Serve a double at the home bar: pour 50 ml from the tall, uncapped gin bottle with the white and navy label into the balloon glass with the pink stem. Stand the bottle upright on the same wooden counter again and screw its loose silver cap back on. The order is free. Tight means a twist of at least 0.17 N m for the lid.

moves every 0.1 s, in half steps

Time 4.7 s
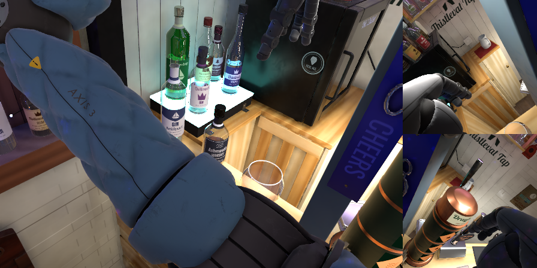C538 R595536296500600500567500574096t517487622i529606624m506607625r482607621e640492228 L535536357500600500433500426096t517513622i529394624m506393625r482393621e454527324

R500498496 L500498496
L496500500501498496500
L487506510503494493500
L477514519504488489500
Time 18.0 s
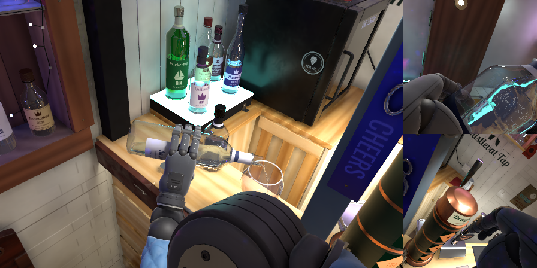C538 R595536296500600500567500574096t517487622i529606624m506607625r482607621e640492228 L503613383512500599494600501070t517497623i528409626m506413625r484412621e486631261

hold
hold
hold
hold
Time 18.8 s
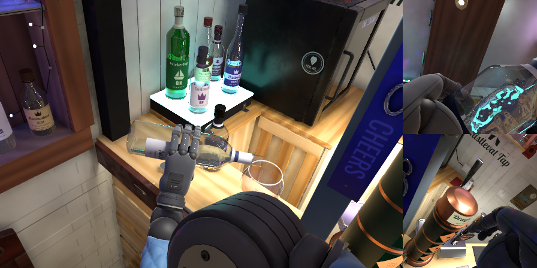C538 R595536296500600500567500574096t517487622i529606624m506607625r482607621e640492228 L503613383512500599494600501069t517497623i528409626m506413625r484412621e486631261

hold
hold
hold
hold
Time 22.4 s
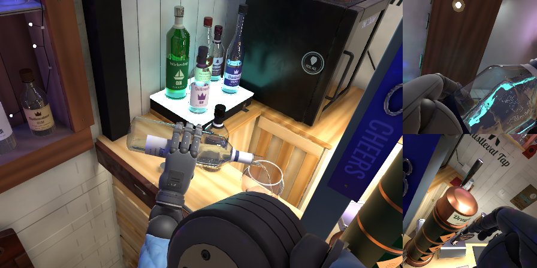C538 R595536296500600500567500574096t517487622i529606624m506607625r482607621e640492228 L503611383512500599490600501069t517497623i528409626m506413625r484411621e485631261

hold
hold
hold
hold
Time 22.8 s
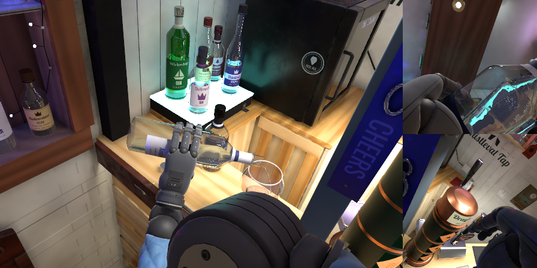C538 R595536296500600500567500574096t517487622i529606624m506607625r482607621e640492228 L503611383512500599491600501069t517497623i528409626m506413625r484411621e485631261

hold
hold
hold
hold
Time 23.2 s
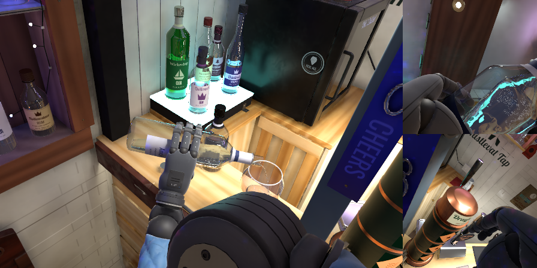C538 R595536296500600500567500574096t517487622i529606624m506607625r482607621e640492228 L503611383512500599491600501069t517497623i528409626m506413625r484411621e485631261

hold
hold
hold
hold
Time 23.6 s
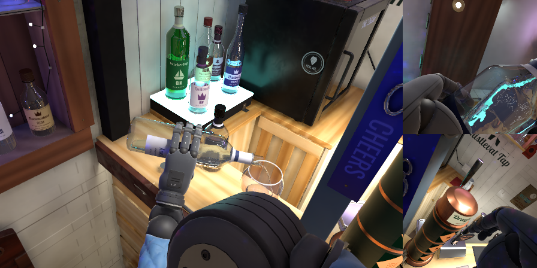C538 R595536296500600500567500574096t517487622i529606624m506607625r482607621e640492228 L503611383512500599490600501069t517497623i528409626m506413625r484411621e485631261

hold
hold
hold
hold
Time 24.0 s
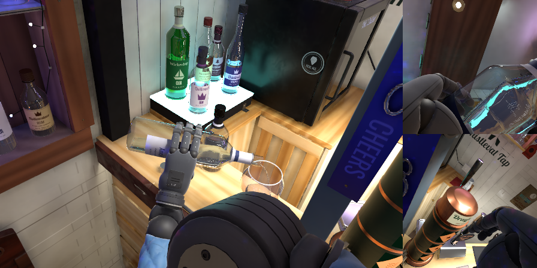C538 R595536296500600500567500574096t517487622i529606624m506607625r482607621e640492228 L503611383512500599491600501069t517497623i528409626m506413625r484411621e485631261

hold
hold
hold
hold
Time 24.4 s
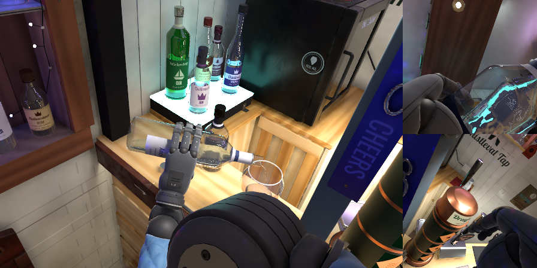C538 R595536296500600500567500574096t517487622i529606624m506607625r482607621e640492228 L503611383512500599491600501069t517497623i528409626m506413625r484411621e485631261

hold
hold
hold
hold
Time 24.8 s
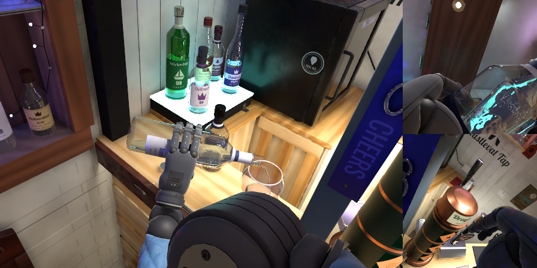C538 R595536296500600500567500574096t517487622i529606624m506607625r482607621e640492228 L503611383512500599490600501069t517497623i528409626m506413625r484411621e485631261

hold
hold
hold
hold
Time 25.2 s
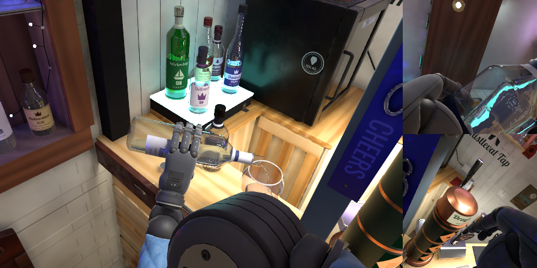C538 R595536296500600500567500574096t517487622i529606624m506607625r482607621e640492228 L503611383512500599490600501069t517497623i528409626m506413625r484411621e485631261

hold
hold
hold
hold
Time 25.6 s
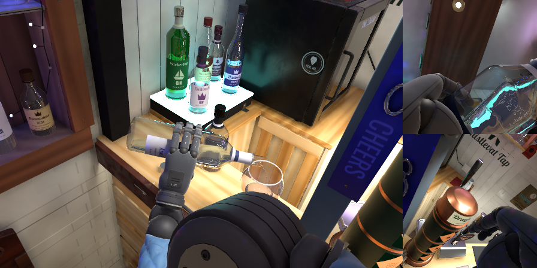C538 R595536296500600500567500574096t517487622i529606624m506607625r482607621e640492228 L503611383512500599491600501069t517497623i528409626m506413625r484411621e485631261

L500496496
L500504496498500495500
L500512496498500488500
L500520496499500482500
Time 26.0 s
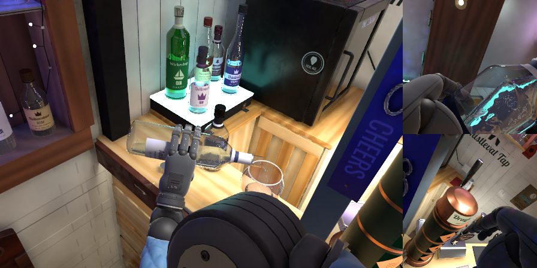C538 R595536296500600500567500574096t517487622i529606624m506607625r482607621e640492228 L503613383512500599495600501069t517497623i528409626m506413625r484411621e487632261

L501526496497500475500
L503530497495500470500
L506530496495500470500e523508503
L507516499490506472500e497500501
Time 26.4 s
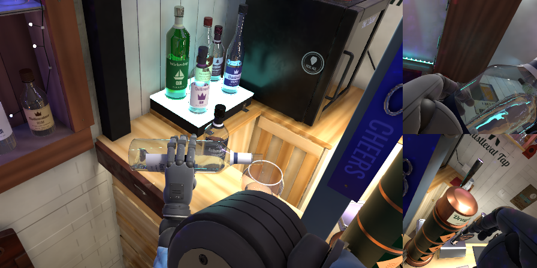C538 R595536296500600500567500574096t517487622i529606624m506607625r482607621e640492228 L504621383512500599517598498069t517497623i528409626m506413625r484411621e493634261

L506500502486514477500
L507492503483518478500
L508492501481518477500
L510492502482516475500
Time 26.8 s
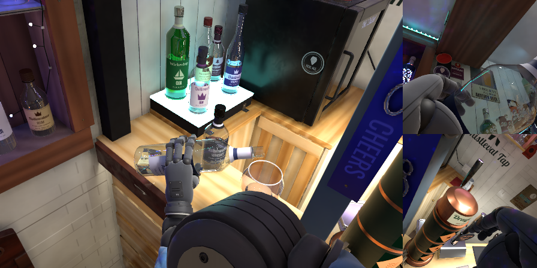C538 R595536296500600500567500574096t517487622i529606624m506607625r482607621e640492228 L505622384525509596535592482069t518497623i528409626m506413625r484411621e490632260

L510492502484516476500
L510492502483518478500
L507492503483518478500
L507492505484516476500
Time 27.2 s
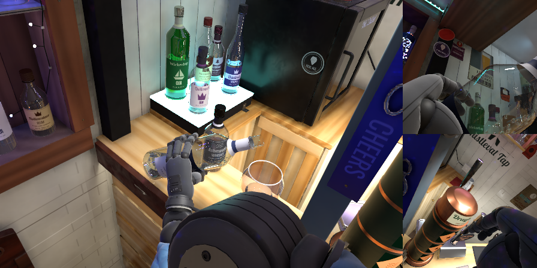C538 R595536296500600500567500574096t517487622i529606624m506607625r482607621e640492228 L508622386540515590549580465069t517497623i528409626m506413625r484411621e488632260

L507494503482516475500
L507492503481518477500
L507492503483518478500
L507492503484516476500
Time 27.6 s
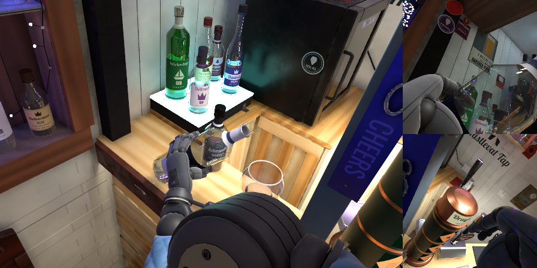C538 R595536296500600500567500574096t517487622i529606624m506607625r482607621e640492228 L510622387556518581557563447069t517497623i528409626m506413625r484411621e484631261

L509496506484516476500
L509494506484518476500
L509494504483518478500
L507494503483516478500
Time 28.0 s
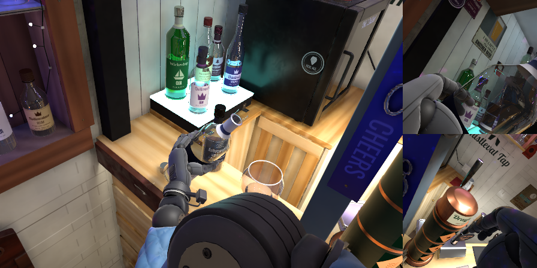C538 R595536296500600500567500574096t517487622i529606624m506607625r482607621e640492228 L513622389569516570559543432069t516497623i528409626m506413625r484411621e479629264

L507496503484516476500t504459495i499518500m500519497
L509496506484518476500
L509496506482518475500
L507496505482516475500
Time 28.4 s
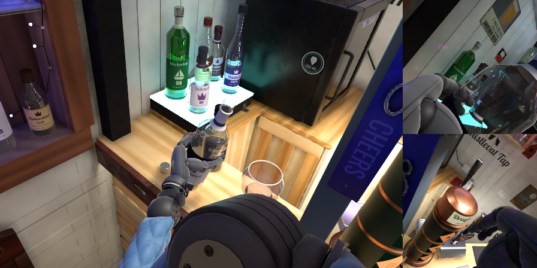C538 R595536296500600500567500574096t517487622i529606624m506607625r482607621e640492228 L515622391581509559556521420069t516497623i528410625m506413625r484411621e471626269

L509498504483516478500
L509508504487516480500
L507522503488512482500e420434559
L502532501491508490500e454454546
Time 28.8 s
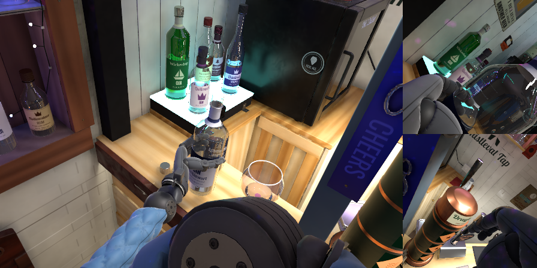C538 R595536296500600500567500574096t517487622i529606624m506607625r482607621e640492228 L518625392588501548548502412069t516497623i528410625m506413625r484410621e456614279

L499532497
L500528496
L501522496
L501508496
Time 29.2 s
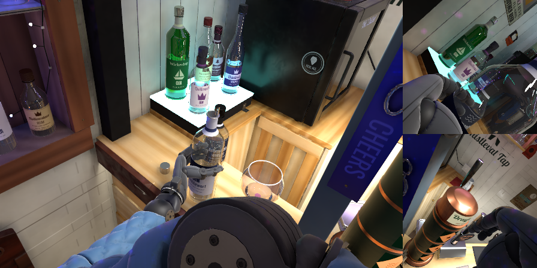C538 R595536296500600500567500574096t517487622i529606624m506607625r482607621e640491227 L518633392588500547547501412069t516496623i528410625m506412625r484410621e453611284

hold
L499496497t505460494
hold
L500496496500500500500
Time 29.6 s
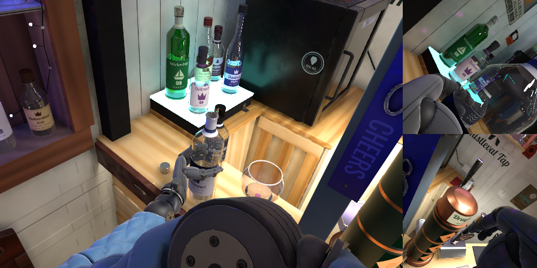C538 R595536296500600500567500574096t517487622i529606624m506607625r482607621e640491228 L518634392588500547547501412069t517496623i528409625m506412625r484410621e453611284

hold
hold
hold
hold
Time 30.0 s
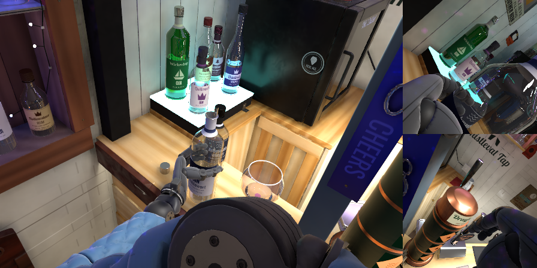C538 R595536296500600500567500574096t517487622i529606624m506607625r482607621e640491228 L518634392588500547547501412069t517495623i528408625m506412625r484410621e453611285

hold
hold
hold
hold
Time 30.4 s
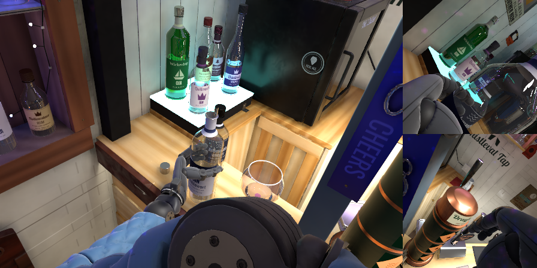C538 R595536296500600500567500574096t517487622i529606624m506607625r482607621e640491228 L518634392588500547547501412069t517495623i528408625m506412625r484410621e453611285

hold
hold
L501496496t502480500i499510501m500511499r500503500
Lt500501500i500501500m500501500r500501500
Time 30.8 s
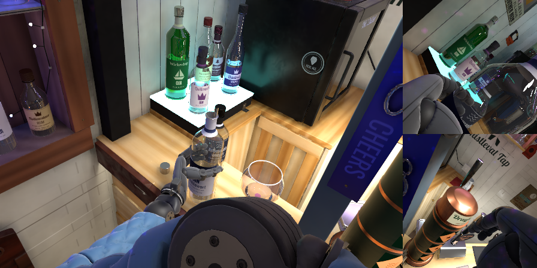C538 R595536296500600500567500574096t517487622i529606624m506607625r482607621e640491228 L518634392588500547547501412069t518496623i528408625m506411625r484410621e453611285

L500496496i500499500m500499500r500499500
Lt500501500m500499500r500499500
Lt500501500i500499501m500499500r500498500
Lt500502500i500499501m500498500r500497500
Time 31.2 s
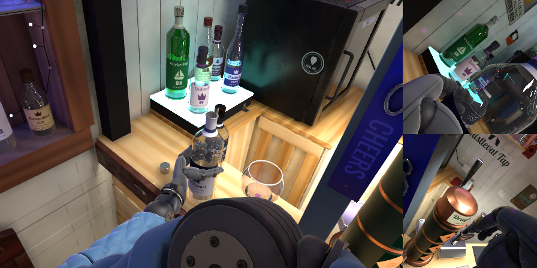C538 R595536296500600500567500574096t517487622i529606624m506607625r482607621e640491228 L518634392588500547547501412075t517498623i528404625m506409625r483408621e453611285

Lt500509500i501494500m500492500r499492500
Lt500513499i501493499m500487499r499487500
Lt501516497i501492498m500487499r499492500
Lt500507498i501494497r499494500
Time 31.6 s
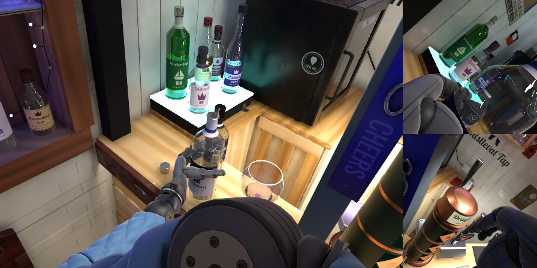C538 R595536296500600500567500574096t517487622i529606624m506607625r482607621e640491228 L518633392588500547547501412096t517512622i529394624m506396625r482396621e453611285

Lt500501500
hold
hold
hold
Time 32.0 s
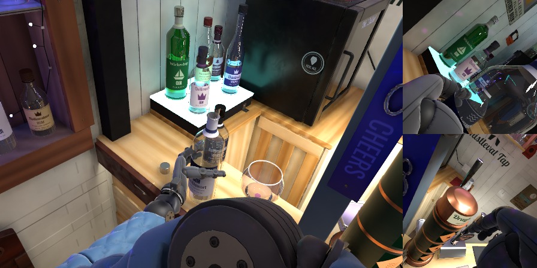C538 R595536296500600500567500574096t517487622i529606624m506607625r482607621e640491228 L517633392588500547547501412096t517514622i529394623m506393624r482393621e453611285

hold
hold
L498488495
L491470490
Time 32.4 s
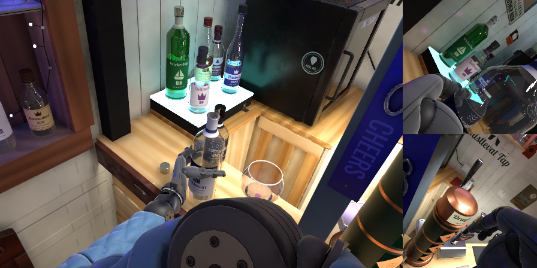C538 R595536296500600500567500574096t517487622i529606624m506607625r482607621e640492228 L517633392588501547547500412096t517513622i529394623m506393624r482393621e453611284

L484448487501500498500
L476430484
L473420481
L471416480i500498499
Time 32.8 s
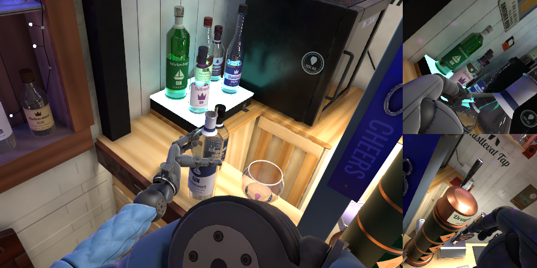C538 R595536296500600500567500574096t517487622i529606624m506607625r482607621e640491228 L512619389588500547547500412096t517513622i529395624m506393624r482393621e451609277

L473414483i500499500
L473414483
L473414483
L471414482
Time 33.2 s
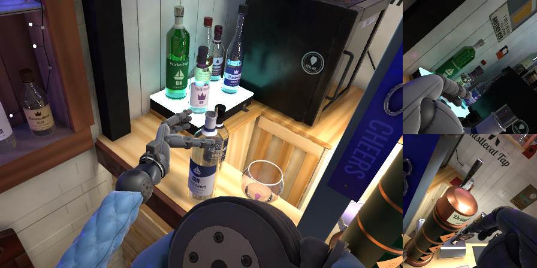C538 R595536296500600500567500574096t517487622i529606624m506607625r482607621e640492228 L506601386588500547547500412096t517513622i529394623m506393624r482393621e455612268

L468424487501504507500e477474499
L468444498503512520500e453448516
L475466509504516527500e457450528
L481488516505518530500e475472535
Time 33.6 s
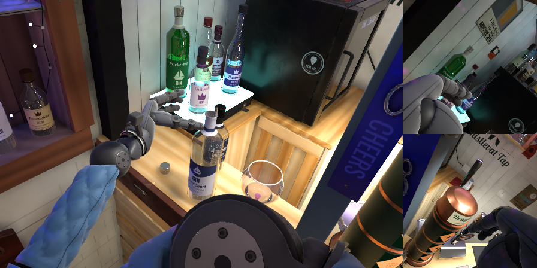C538 R595536296500600500567500574096t517487622i529606624m506607625r482607621e640492228 L499589386591512540539507408096t517513622i529394623m506393624r482393621e447604271

L484500517505518530500
L486504518504518532500
L486504518506518533500
L484504517504518532500
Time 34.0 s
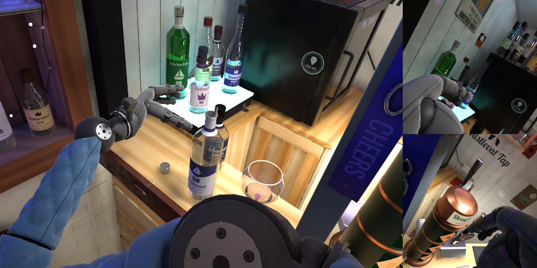C538 R595536296500600500567500574096t517487622i529606624m506607625r482607621e640492228 L495591390590533528523518404096t517513622i529394623m506393624r482393621e445601280

L484506517504518532500
L484506519504518532500
L486504518504518534500
L487504516504518534500
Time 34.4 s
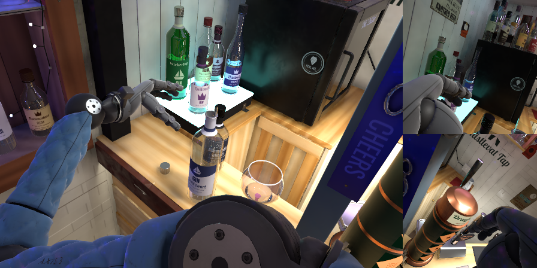C538 R595536296500600500567500574096t517487622i529606624m506607625r482607621e640492228 L492594395583554516503524403096t517513622i529394623m506393624r482393621e443596290

L487506516504518532500
L488506519504518532500
L488508519504518532500
L489514517504518532500
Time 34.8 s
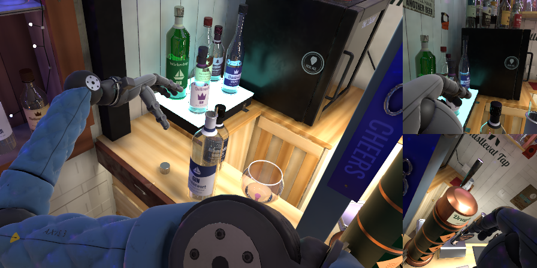C538 R595536296500600500567500574096t517487622i529606624m506607625r482607621e640492228 L488597399569572507483526405096t517513622i529394623m506393624r482393621e442590300

L491524516504518534500e498466536
L493534517504518534500e501472535
L493544517504518532500e511492537
L495554517504518532500e514500534
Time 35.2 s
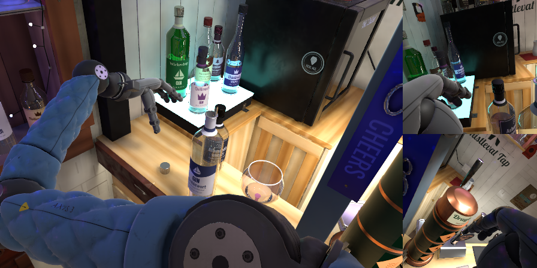C538 R595537296500600500567500574096t517487622i529606624m506607625r482607621e640492227 L486606404549587501463521410096t517513622i529394623m506393624r482393621e443585308

L499562519506518533500e511490532
L500574517506518533500
L501584518504518532500
L503592519504516532500
